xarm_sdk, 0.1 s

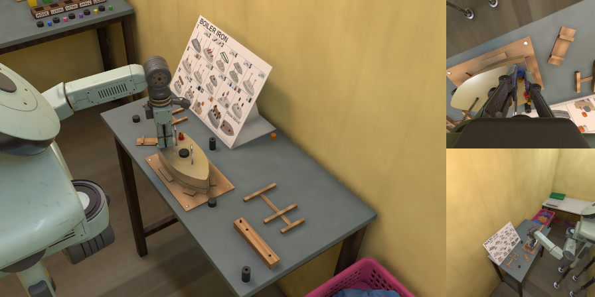R 575 272 90, 1 1 -100, 35 94 1, 13. Base. Camera 122 -726 1023, 41 62 -67, 83 -55 0
arm.set_servo_cartesian([574.6, 272.3, 90.5, 179.3, 0.3, 159.7])
arm.set_gripper_position(93)
base.move(0.0, 0.0, 0.0)

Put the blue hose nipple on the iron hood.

arm.set_servo_cartesian([574.6, 272.3, 73.5, 179.6, -0.2, 159.7])
arm.set_gripper_position(55)
base.move(-0.1, -0.1, 0.0)
